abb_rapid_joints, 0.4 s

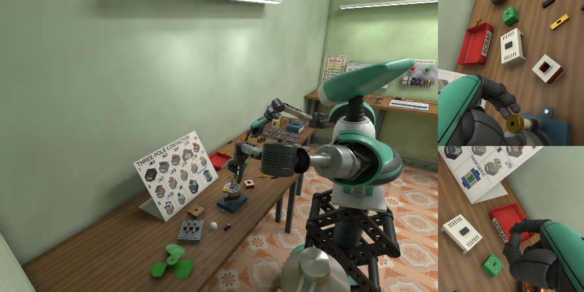R joints 56 52 -37 122 57 -86 31, 492 -168 999, 0 -1 -100, 94 34 0, 0, tips 33 78 94, 29 110 121, 5 40 64, -10 37 58, -22 37 55. L joints 124 50 -127 113 94 -40 -3, 485 132 916, 4 19 -98, -50 85 14, 26, tips 15 -26 124, 24 -68 126, 7 -67 125, -10 -40 66, -21 -39 59. Torso joints 243. Base. Camera 112 1028 1578, 42 -79 -44, -89 -45 -4
T_ROB_R: MoveAbsJ [55.8,52.2,-36.9,121.9,56.9,-86.1,30.5], vmax, fine, tool0;
T_ROB_R: g_MoveTo 0.0;
T_ROB_R: Set_thumb [33.2,78.2,94.3];
T_ROB_R: Set_index [29.2,110.1,121.4];
T_ROB_R: Set_middle [5.4,40.0,64.1];
T_ROB_R: Set_ring [-9.8,37.4,58.3];
T_ROB_R: Set_little [-22.1,37.2,54.6];
T_ROB_L: MoveAbsJ [124.1,49.8,-127.4,112.7,93.9,-39.8,-3.2], vmax, fine, tool0;
T_ROB_L: g_MoveTo 26.1;
T_ROB_L: Set_thumb [15.3,-26.2,124.2];
T_ROB_L: Set_index [24.2,-67.5,125.7];
T_ROB_L: Set_middle [6.6,-67.2,125.4];
T_ROB_L: Set_ring [-9.8,-40.2,65.7];
T_ROB_L: Set_little [-21.2,-39.5,59.0];
Set_torso [242.6];
Set_base [0.0,0.0,0.0];

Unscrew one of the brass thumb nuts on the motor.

T_ROB_R: MoveAbsJ [55.8,52.3,-36.8,121.8,56.9,-86.0,30.5], vmax, fine, tool0;
T_ROB_R: Set_thumb [33.1,78.3,94.1];
T_ROB_R: Set_index [29.2,110.3,121.3];
T_ROB_R: Set_middle [5.3,40.0,64.3];
T_ROB_R: Set_ring [-9.8,37.2,58.2];
T_ROB_R: Set_little [-22.0,37.2,54.5];
T_ROB_L: MoveAbsJ [110.0,43.8,-112.1,93.1,122.8,-63.5,-64.8], vmax, fine, tool0;
T_ROB_L: g_MoveTo 26.4;
T_ROB_L: Set_thumb [15.1,-26.0,124.3];
T_ROB_L: Set_middle [6.7,-67.0,125.3];
T_ROB_L: Set_ring [-9.8,-39.9,65.4];
T_ROB_L: Set_little [-20.8,-39.5,59.3];
